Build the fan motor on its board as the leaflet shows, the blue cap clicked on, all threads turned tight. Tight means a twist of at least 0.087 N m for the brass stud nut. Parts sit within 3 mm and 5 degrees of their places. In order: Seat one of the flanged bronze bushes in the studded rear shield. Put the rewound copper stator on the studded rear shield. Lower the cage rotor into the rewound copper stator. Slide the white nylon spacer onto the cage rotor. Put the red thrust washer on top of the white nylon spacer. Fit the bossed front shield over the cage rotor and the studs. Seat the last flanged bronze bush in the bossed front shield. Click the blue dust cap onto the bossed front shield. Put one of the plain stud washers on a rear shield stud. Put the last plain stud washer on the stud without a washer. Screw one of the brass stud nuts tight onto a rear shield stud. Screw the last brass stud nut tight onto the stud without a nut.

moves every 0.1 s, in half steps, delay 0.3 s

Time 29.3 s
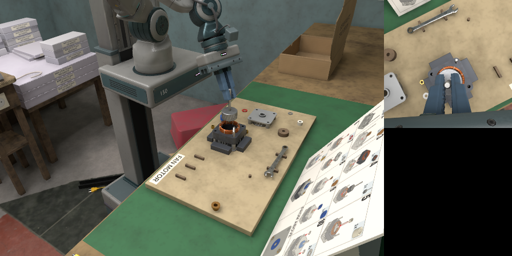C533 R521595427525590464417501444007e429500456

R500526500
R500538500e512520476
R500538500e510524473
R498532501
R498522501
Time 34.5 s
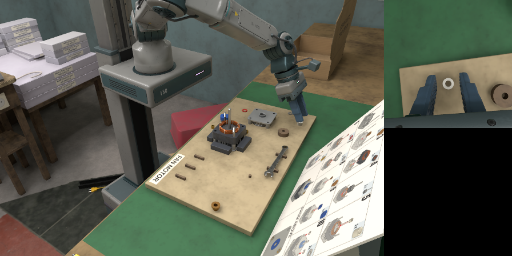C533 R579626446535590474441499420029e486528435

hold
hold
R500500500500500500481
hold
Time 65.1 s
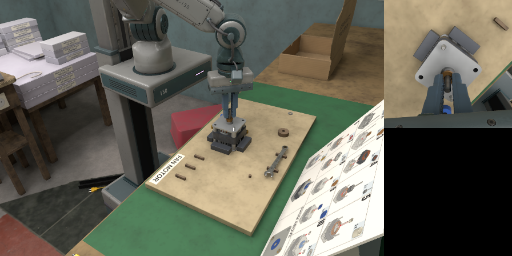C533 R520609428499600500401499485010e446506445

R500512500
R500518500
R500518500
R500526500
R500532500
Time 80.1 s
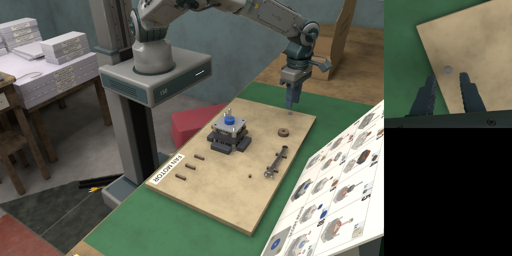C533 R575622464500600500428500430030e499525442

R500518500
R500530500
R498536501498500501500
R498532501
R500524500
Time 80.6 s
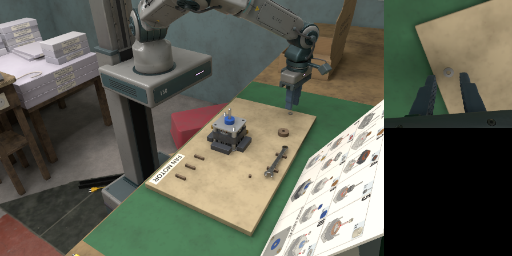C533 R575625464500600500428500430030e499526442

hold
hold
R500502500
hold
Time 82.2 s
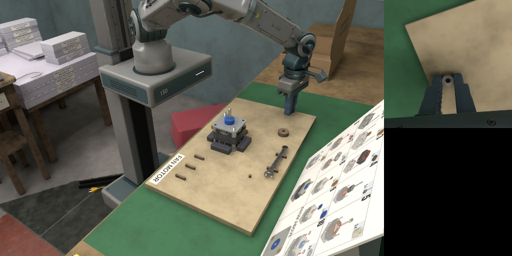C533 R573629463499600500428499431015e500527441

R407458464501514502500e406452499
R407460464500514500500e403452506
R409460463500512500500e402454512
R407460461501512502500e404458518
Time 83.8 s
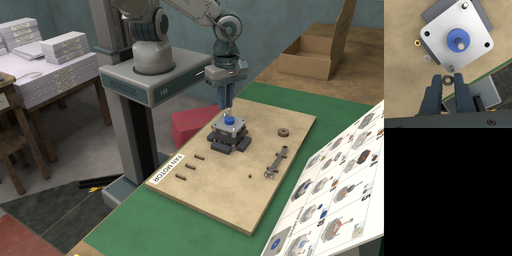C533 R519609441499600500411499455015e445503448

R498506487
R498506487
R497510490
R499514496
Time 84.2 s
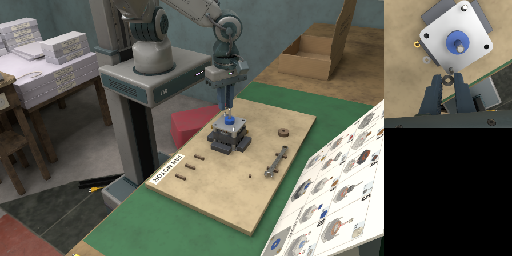C533 R519609440499600500411499455015e445503447

R502518499499500498500
R501518502
R500512500
hold
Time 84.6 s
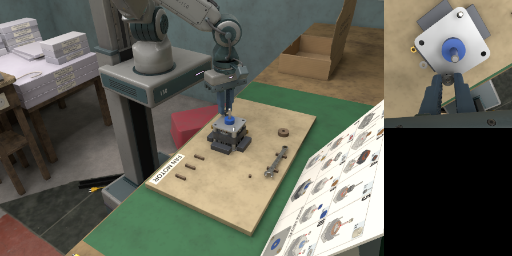C533 R518612438499600500411499455015e445505446

hold
hold
R500500500500500500510
R500500500500500500506
hold
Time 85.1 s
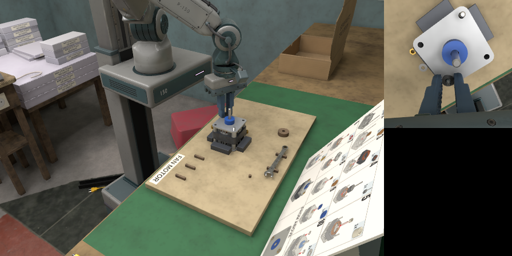C533 R519614438500600499411499455015e446506445

hold
hold
hold
R500488500
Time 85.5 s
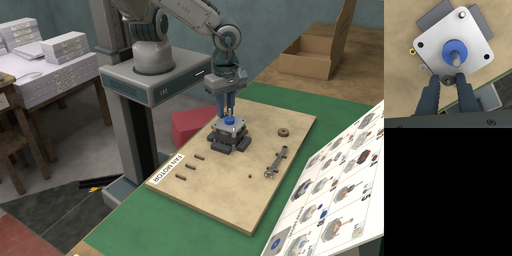C533 R519614438500600499411499455021e446506445

R502476503500502500500
R517468513500516500500
R533474525501532502509
R549494534501552502500
R550520535500570500500e567490503
R532546524500580500500
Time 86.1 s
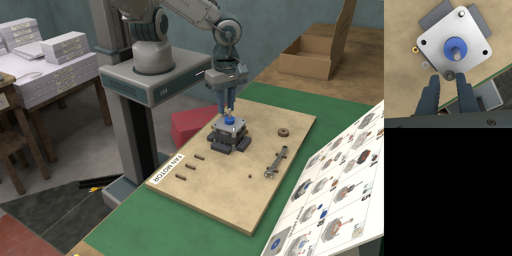C533 R520610439500600500409500459021e446503447

R513562511500578500500
R501554502500562500500
R500538500500542497500
R499518498499522498500
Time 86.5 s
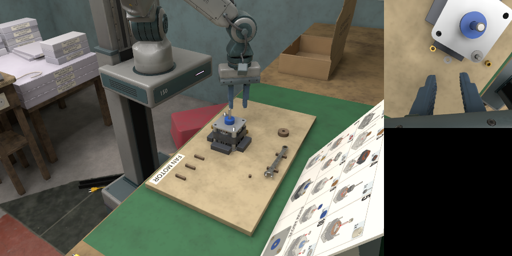C533 R529613446499600500400499504030e459501448

R500506500500508500500
hold
hold
R499504498500502500500
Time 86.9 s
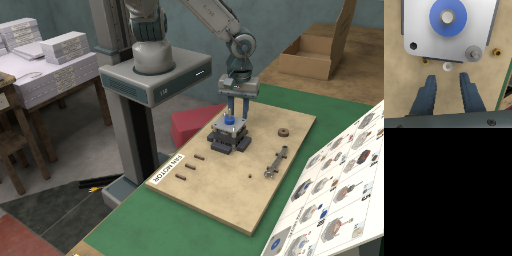C533 R529622446500600500407500537030e466502448

R500510500500506500500
R500518500500514500500
R500524500500518500500
R499526498500518500500
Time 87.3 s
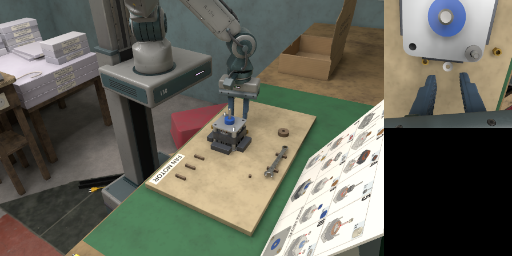C533 R529622446499600500408499538030e466502447

R500526497500516500500
R500522497500512500500
R500518500
R500510500
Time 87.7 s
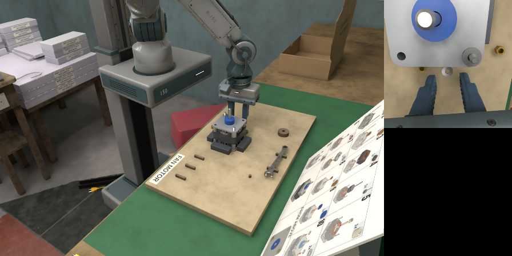C533 R529627445499600500412499548030e469504446

hold
R500502500
hold
R500502500500500500482
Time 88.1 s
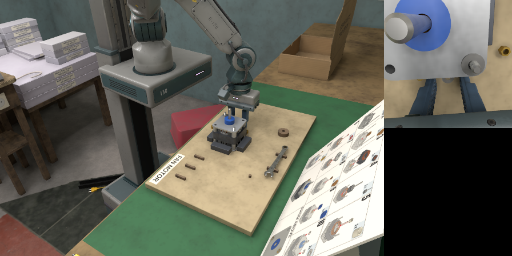C533 R529630445499600500415499553030e471505445

hold
hold
hold
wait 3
R498502501500500500497
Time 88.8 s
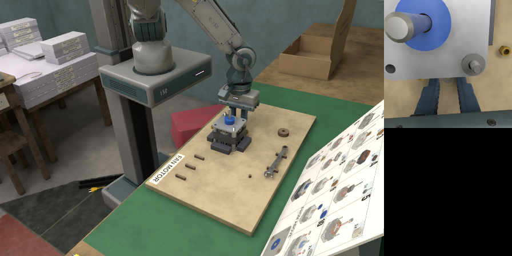C533 R529631445499600500415500553014e471505445

hold
hold
hold
R500488500500496500500
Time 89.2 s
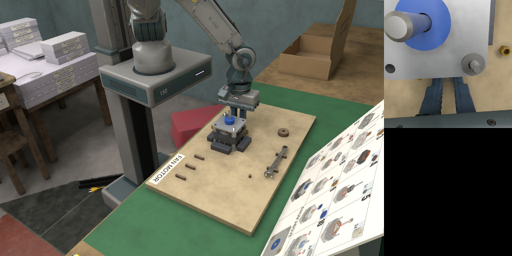C533 R529631445500600500415500553014e471505446

R499472498500492500500e479490505
R498448497500486500500e467480512
R498428494500482500500e458470521
R497416482500480500500e452468525
R493412470500480500500e446472524
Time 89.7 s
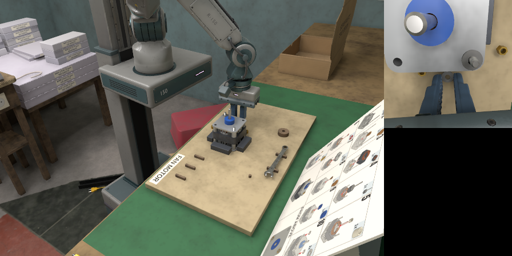C533 R529627445500600500413500550014e470504446

R488414452500480500500e446482517
R485420442500480500500
R485436435501480502500
R485454435500480500500
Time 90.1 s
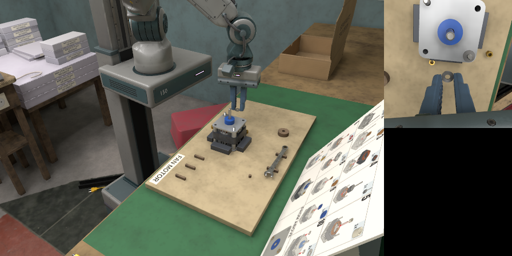C533 R528609441500600500407500536014e460498451

R487484445500480500500
R489512458500480500500
R496540474500480500500
R497554485500480500500
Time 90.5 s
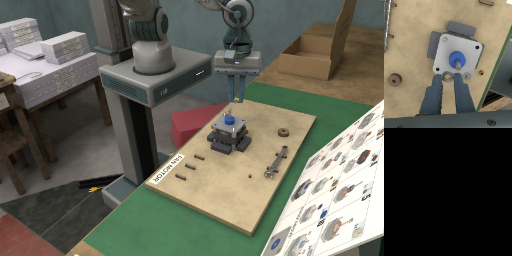C533 R525597428500600500403500522014e451497452

R498552494500484500500
R500538500500490500500
R501520502500494500500
R500506500
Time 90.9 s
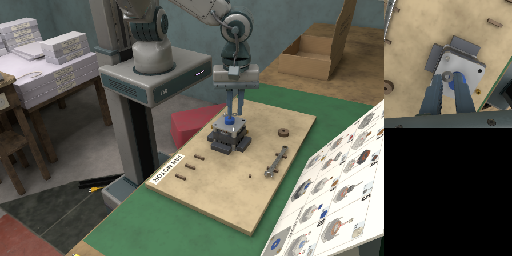C533 R523605423500600501400500508014e449503447

hold
hold
R499502496
R497504490
R497506485
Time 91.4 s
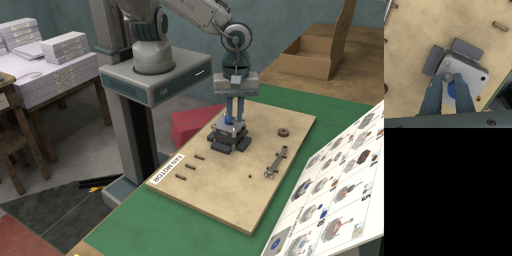C533 R523609423500600501400500504014e450506444

R497508485498500501500e497512492
R499510491
R500514497
R500518500
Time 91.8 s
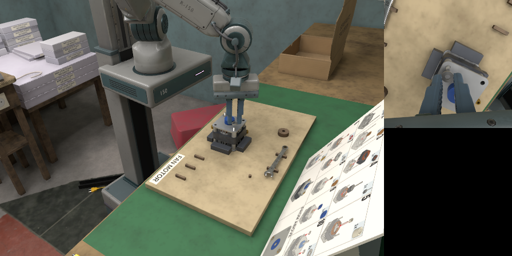C533 R523610421500600501400500504014e450507444

R500518500
R500512500
hold
hold
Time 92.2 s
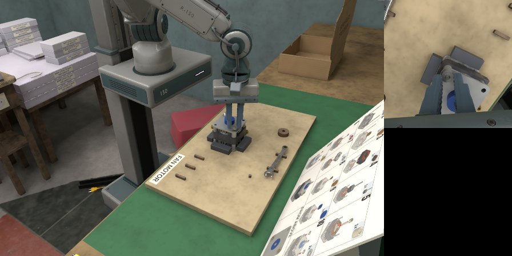C533 R523613420499600500400499504014e450509442

R500500500500500500507
hold
hold
hold
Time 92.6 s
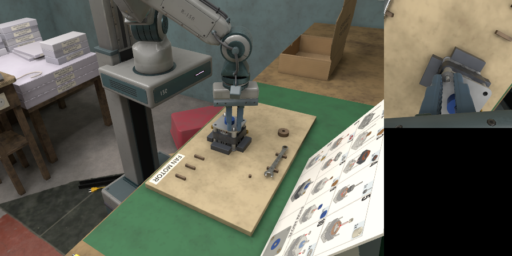C533 R523614420499600500400499504014e451510441

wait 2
R500488500
R498472501
R500450503500492500500
R498436507500484500503
R492438516500472500500
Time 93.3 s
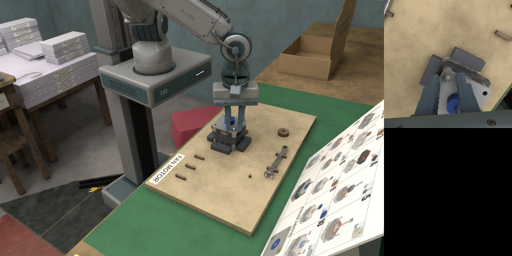C533 R523613420499600500400499504021e451509442

R485450531500462500500e465480520
R475474548500458500500
R470498561500458500500
R464522573502458499500
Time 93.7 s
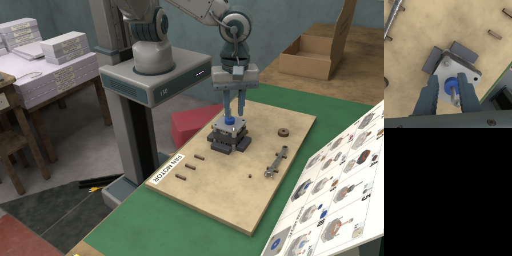C533 R522602421499600500400499493024e447504447

R463538579503458500500
R466554569501458502500
R474564556500458500500
R483568537502458499500e496536471
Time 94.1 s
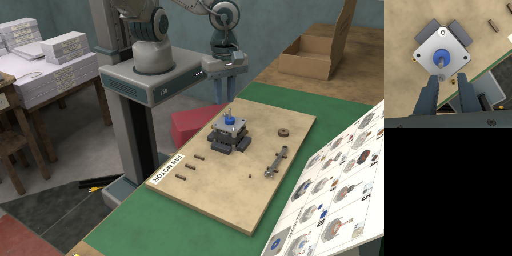C533 R516600433500600500407500463024e440501451

R489564523502460499500e501542464
R495552511500468500500e508536470
R498536507500478500500
R498520501500488500500
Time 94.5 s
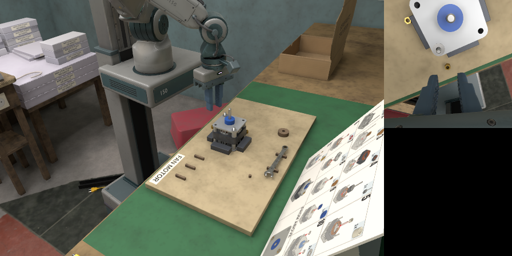C533 R510613445500600500423500436024e437504448

hold
hold
hold
R500508500
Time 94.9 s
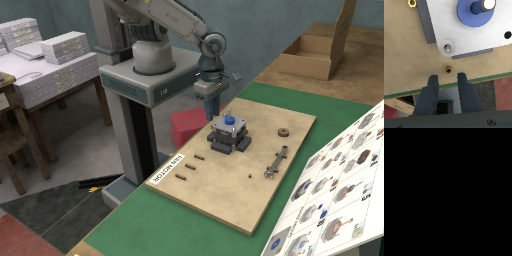C533 R510621447500600500436500424024e438510443

R500520500
R500530500
R500534500498500501500
R500530500
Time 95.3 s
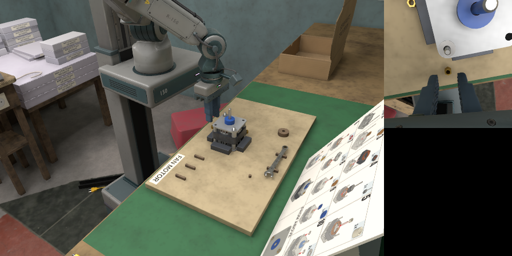C533 R510622447500600500436500424024e439511443

R501524502
R498514501
hold
hold
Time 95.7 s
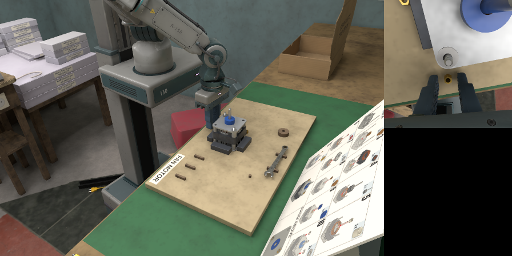C533 R510629447499600500436499424024e442514440

hold
R500498500500500500476
hold
hold
hold
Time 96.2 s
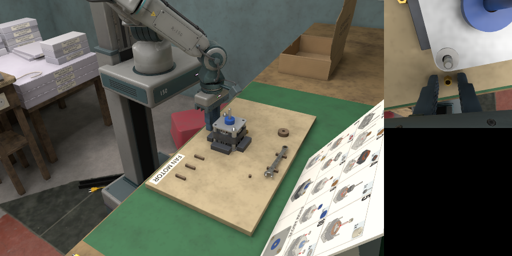C533 R509630447499600499436499424024e443515439

hold
hold
hold
hold
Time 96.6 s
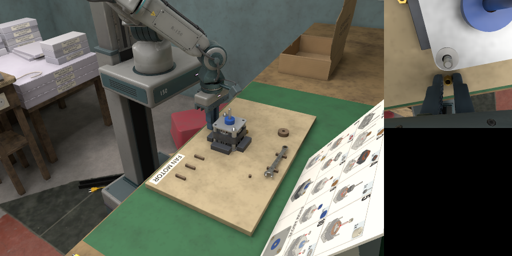C533 R509630447499600499436499424009e443515439

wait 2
R502488499500494500500
R502472499500484500500e484490509
R500450500500472500500e474480519
R502432499500464500500e469474525
R514420485500460500500
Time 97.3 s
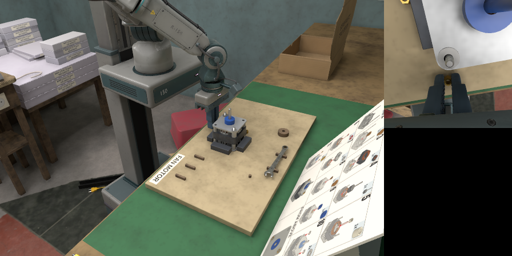C533 R510628447499600499438499422009e442514440

R524420472501460502500
R530438463501460502500
R532460462500462500500
R523488474500470500500
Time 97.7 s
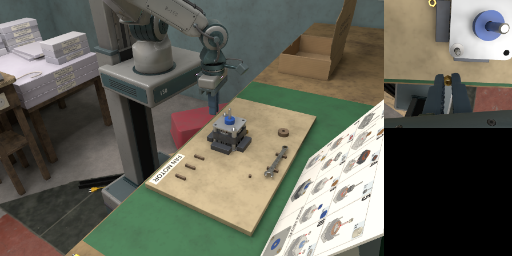C533 R511614445499600499460499408009e437509444

R512508489500478500500
R503512498500488500500
hold
hold
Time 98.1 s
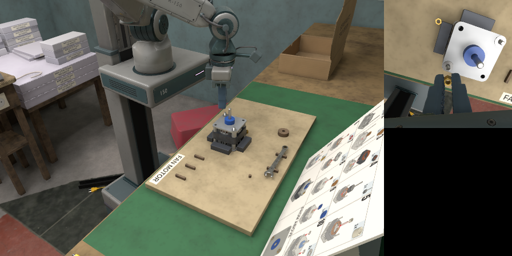C533 R517607439499600500484500401009e437511443

hold
R502502499
R504504499
R507506500
R507508500499500498500
R504510499
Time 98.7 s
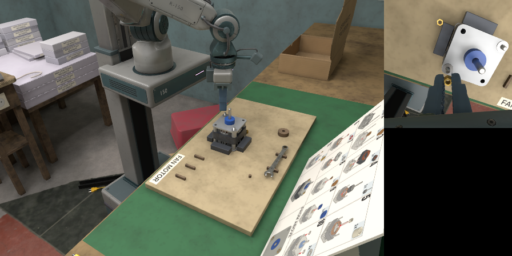C533 R517608439499600500487500401009e438512442

R502514499
R500514500
R500510500
R500506500
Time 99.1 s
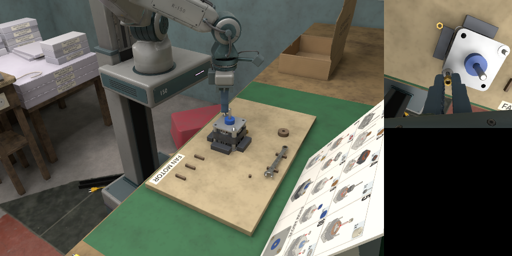C533 R518610438500600500487499401009e439513441

R500502500500508500500e500504497
R500502500500546500500e506490505
R500502500500588500500
R501502502500612500500
